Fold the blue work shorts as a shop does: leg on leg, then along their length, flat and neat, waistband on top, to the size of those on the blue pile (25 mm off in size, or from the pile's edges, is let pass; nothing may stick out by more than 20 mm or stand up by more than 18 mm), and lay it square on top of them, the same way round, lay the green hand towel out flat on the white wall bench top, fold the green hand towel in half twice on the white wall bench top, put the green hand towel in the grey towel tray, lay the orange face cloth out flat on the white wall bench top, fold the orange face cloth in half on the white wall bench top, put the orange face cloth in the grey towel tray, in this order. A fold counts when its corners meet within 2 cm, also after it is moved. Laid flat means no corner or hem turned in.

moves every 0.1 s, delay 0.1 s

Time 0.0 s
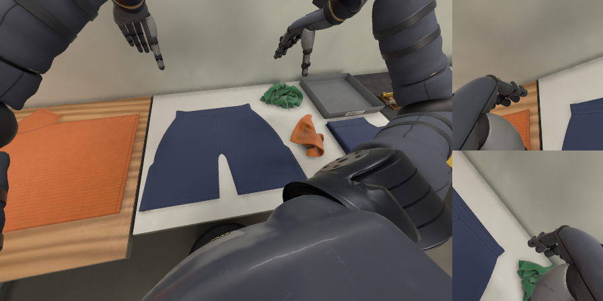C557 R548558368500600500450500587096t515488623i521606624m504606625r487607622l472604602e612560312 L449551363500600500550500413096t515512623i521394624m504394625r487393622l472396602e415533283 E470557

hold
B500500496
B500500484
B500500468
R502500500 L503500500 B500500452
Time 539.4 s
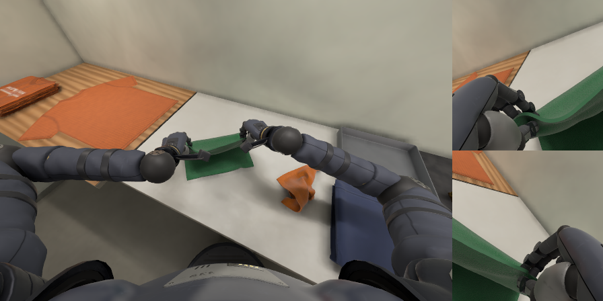C551 R516605351480594527469468589002t515541622i520559626m504557625r487553621l472553609e607588289 L464606337506594533514532406000t516453622i519441626m503447624r487448621l472446609e384564291 E500552

R495476518501500500500 L495476518
R494477520t504530484 L495477521l501501500
R494480523 L494479523499500500500r500501500
R494481525499500500500 L494481524e499484501
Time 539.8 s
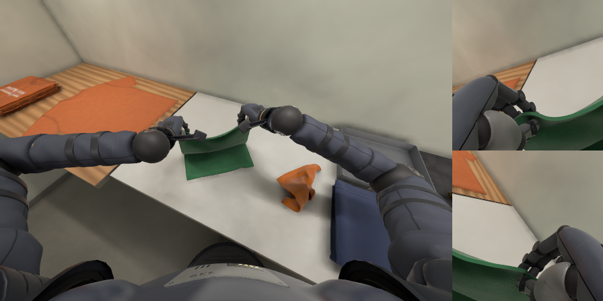C551 R514595360479594528469467589002t516542622i521559626m504558625r487552622l472553609e602583296 L462595346506594535514534407000t521453622i526441626m504449623r487449621l472447609e383559291 E500552

R494483525498500500500 L494482525499500499500e500487501
R494484526498500499500 L493484526498500499500e501492501
R493487528498500499500 L493487528498500499500e503492503
R492490529 L493490529498500500500
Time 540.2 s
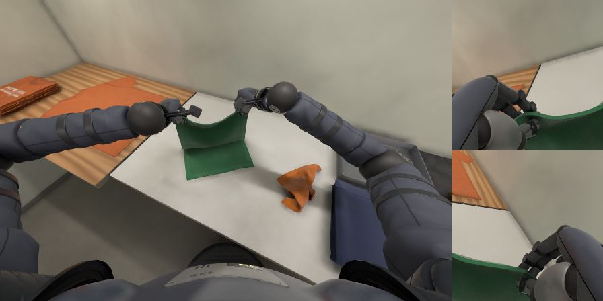C551 R512588371480595525468470590002t516541622i521559626m504558625r487552622l472553609e595578303 L459588357507595532515531406000t521453622i526441626m504449622r487449621l473447609e383554292 E500552

R493493529498500500500 L493493529498500500500
R493494530 L493494530498500499500
R493496530499501500500e481489512 L492496530
R492497530498501499500e480487512 L492497530499500499500
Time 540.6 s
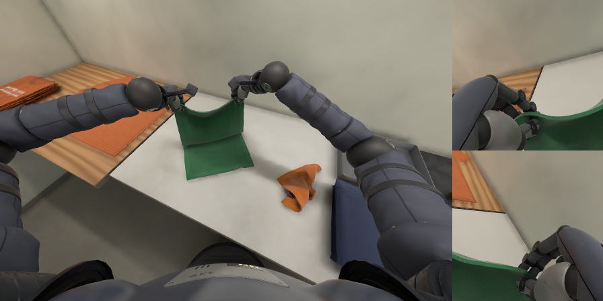C551 R508585384480596522468472591002t516541622i521559626m504558625r487552622l472553609e587574309 L456585370507596528515527405000t521453622i526441626m504449622r487449621l473447609e385552294 E500552

R492497530498500499500 L492498530498500500500
R493499530498500500500 L492498530498500500500
R493501530498500500500 L493501530498500499500
R493505529 L493506529
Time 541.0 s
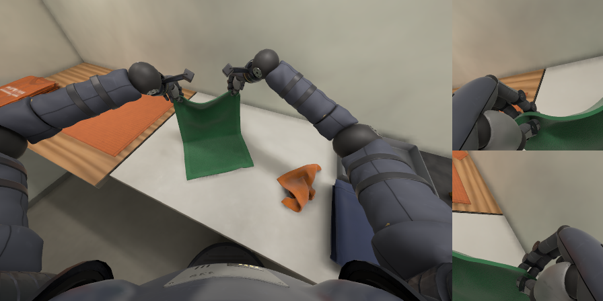C551 R505584397481596519468476592002t516541623i521559626m504558625r487552622l472553609e577569314 L453584383508596526515524404000t521453622i526441626m504449622r487449621l473447609e389552298 E500552

R493511527499500499500 L494512527498500500500e511503509
R494516525499500499500 L494516525498500500500e511502509
R496515518499501500500 L495515518
R499508508 L498507508
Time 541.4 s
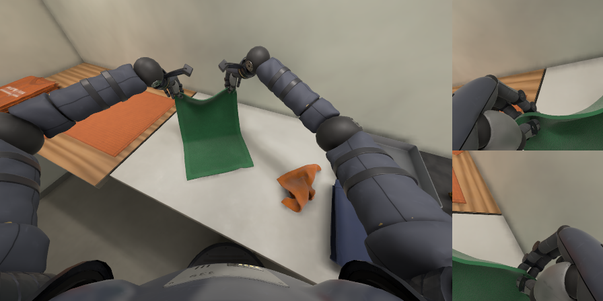C551 R502589408482597516468479592002t516541623i521559626m504558625r487552622l472553609e566567316 L450589394508597522515521403000t521453622i526441626m504449622r487449621l473447609e393553301 E500552

hold
hold
hold
hold
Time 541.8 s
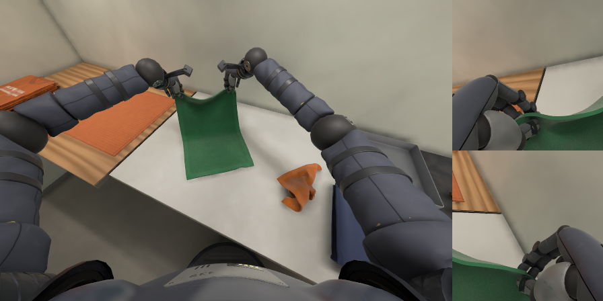C551 R502590409482597516468479592002t516541623i521559626m504558625r487552622l472553609e566567317 L450590396508597523515521403000t521453622i526441626m504449622r487450621l473447609e393553302 E500552

hold
R500500501 L499500500
L500500500
hold
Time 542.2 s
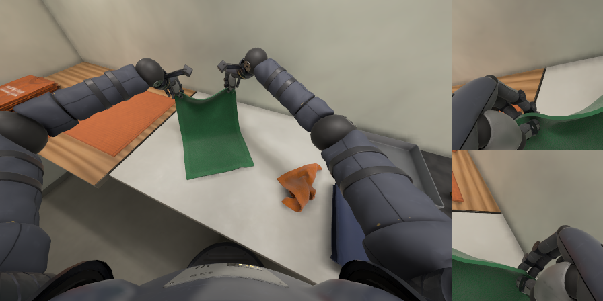C551 R502590409482597516468479592002t516541623i521559626m504558625r487552622l472553609e566566316 L449590395508597523515521403000t521453622i526441626m504449622r487450621l473447609e393553301 E500552

hold
hold
hold
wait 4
R506504491501502499500 L499500490500498500500
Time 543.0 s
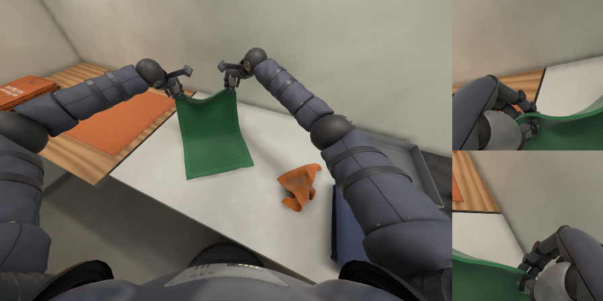C551 R502590409482597516468479592002t516541623i521559626m504558625r487552622l472553609e566566316 L450590396508597523515521403000t521453622i526441626m504449622r487450621l473447609e394553301 E500552

R512508482502503499500 L499502480501496501500
R512508475503503500500e531513490 L502503474503497502500
R509505473503501501500e529512489 L506504472503499501500
R507505473503500501500 L507505472503500501500
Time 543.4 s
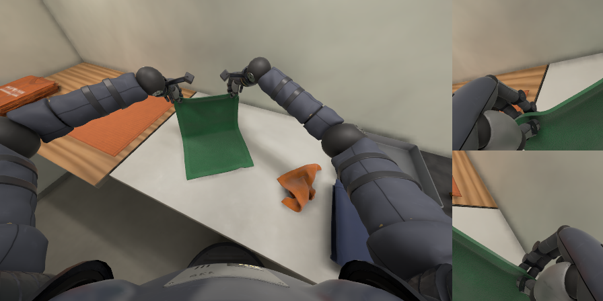C551 R506593400483596521472475593002t516541623i521559626m504558625r487552622l472553609e577573312 L450592386506596526518525405000t521453622i526441626m504449622r487449621l473447609e389555298 E500552

R506507473503500501500 L506507473503500501500
R506507474503500501500 L507507473503500501500
R507507474504500501500 L507508473504500501500
R507508474504500501500 L507509473505500501500
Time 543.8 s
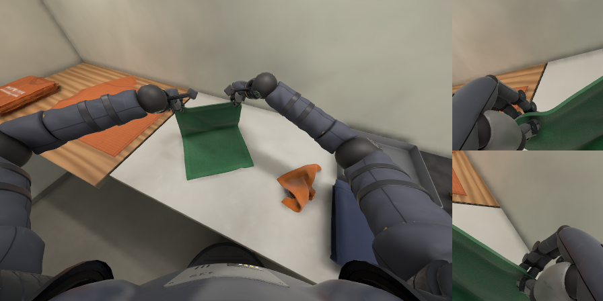C551 R509596389481595526472469591002t516542622i521559626m504558626r487552622l472553609e587580306 L454595374505595532518531406000t521453622i526441626m504450622r487450621l473447609e385558294 E500552

R506510474504499501500 L506510473504500501500
R506510475504499501500 L506511474504500501500
R507511476504500501500 L506512475504500501500e498506496
R507512476504500501500 L506514475504500502500e498505497
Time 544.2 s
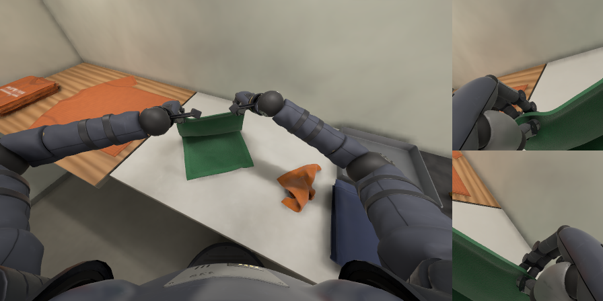C551 R512601378480592532472463589002t516542622i521559626m504558626r487552622l472553609e595586299 L456600363503592538517537409000t521453622i526441626m504450622r487450621l473447609e383561291 E500552

R506514476504500501500 L506514475504500502500
R506515476505500501500 L506515476504500501500
R506516477505500501500e514512480 L506516477505500501500
R505517478505500501500e513512480 L505518477505500501500
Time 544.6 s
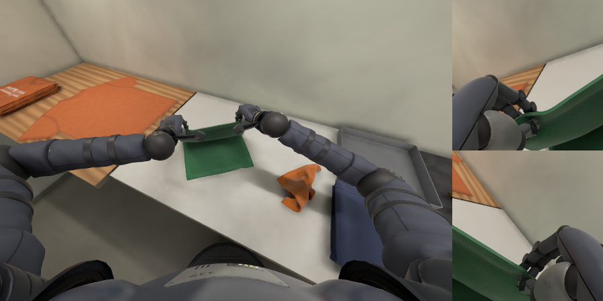C551 R514607368478589539473456586002t516542622i521559626m504558626r487552622l472553609e602592291 L459606353502589545517544412000t521453622i526441626m504450622r487450621l473447609e383566290 E500552

R505519479505500501500 L505519478505500501500
R506520479505500501500 L505520479504500502500
R505520480505500501500 L505521480505500502500
R505521481505500501500 L505521481505500502500
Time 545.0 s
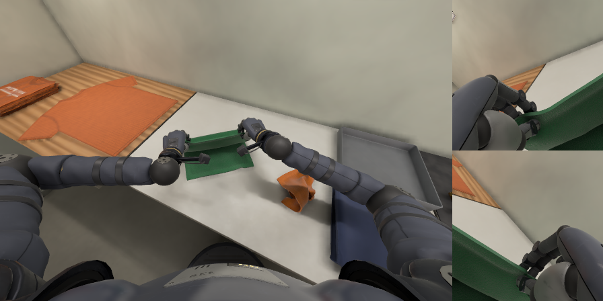C551 R516615359477586546474449582002t516542622i521559626m504558626r487552622l472553609e606598281 L461615344500586551516551415000t521453622i526441626m504450622r487450621l473447609e385574289 E500552

R505521482505500502500 L505522481505500501500e507518499
R505521483505500502500 L505522481505500501500e508517499
R504521483505500501500 L504523482505500501500e508519497
R504522484505500501500 L503524484505500502500e509520497
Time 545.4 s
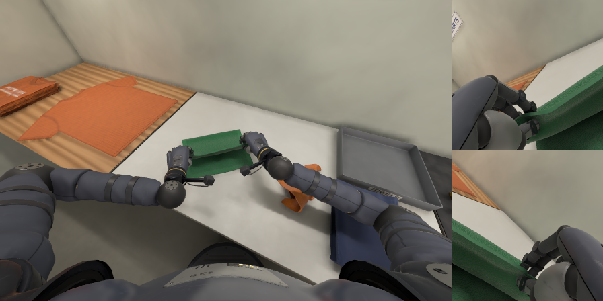C551 R518624352475582552475443578002t516542622i521559626m504558626r487552622l472553609e608605270 L463624336498582558515557419000t521453622i526441626m504450622r487450621l473447609e388582288 E500552

R504521486505500501500 L503523486505500502500e509519497
R503513492504500501500 L503514491504500501500e506511499
R501505498
hold
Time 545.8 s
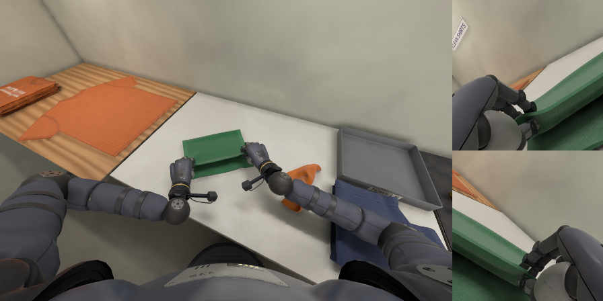C551 R519630348474578556476438575002t516542622i521560626m504558626r487552622l472553609e608608263 L464630333497578562514562423000t521453622i526441626m504450622r487450621l473447609e391587288 E500552

hold
L499500500
hold
R500499499
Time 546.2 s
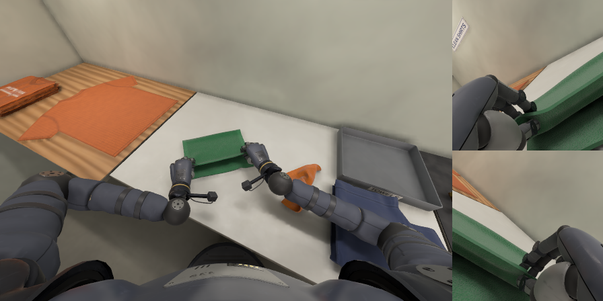C551 R519630349474578556476438575002t516542622i521560626m504558626r487552622l472553609e608608263 L464630333497578562514562423000t521453622i526441626m504450622r487450621l473447609e391587288 E500552

R500499499 L499499499
hold
hold
hold
R501502498500501499500 L501502499500499500500
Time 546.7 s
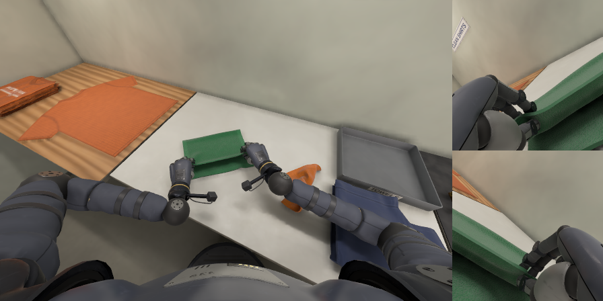C551 R519630348474578556476438575002t516542622i521560626m504558626r487552622l472553609e608608263 L464630333497578562514562423000t521452622i526441626m504450622r487450621l473447609e390587288 E500552

R501505497 L501505498
R501506496500501499500 L501506497500498501500
R501506496501502499500 L500506497
R501506496 L501506497500499501500
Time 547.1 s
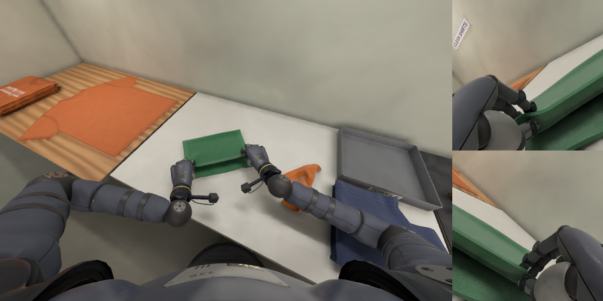C551 R520632347476579557476438575002t516542622i521560626m504558626r487552622l472553609e608610261 L464632332495578562515562423000t521452622i526441626m504450622r487450621l473447609e392589288 E500552

R501506496500502500500 L501506497499499501500
hold
L500501499500499500500
hold
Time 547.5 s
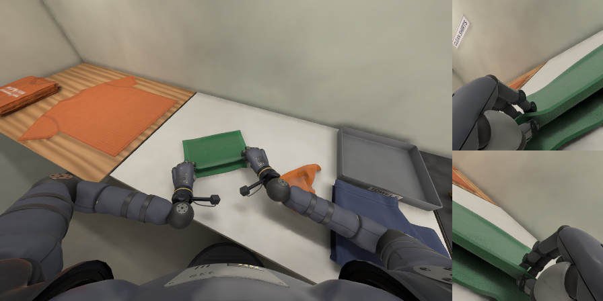C551 R520634346477579557478438576002t516542622i521560626m504558626r487552622l472553609e607611259 L464634331494579561515561423000t521452622i526441626m504450622r487450621l473447609e393591288 E500552

hold
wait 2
R499499502 L499498502
R499497503t503523489i499482493m500491496r500501500l500501500 L499497504t498479489i494519492m500501499r500498500l499499500
R499497503t501507497i500492497m500497498r500506500l499506500 L499498504t496497498i495509496m500494501r500493501l500494500
